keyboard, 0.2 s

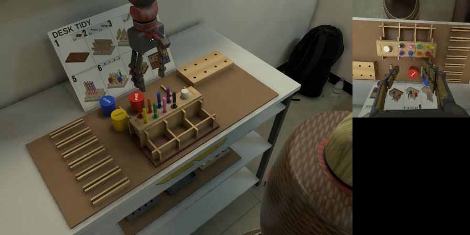R -86 618 735, 0 100 0, -74 0 -68, 74. Base. Camera 1604, -1 74 68, 100 1 0

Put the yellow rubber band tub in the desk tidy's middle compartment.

> a39 f16 s11 q2
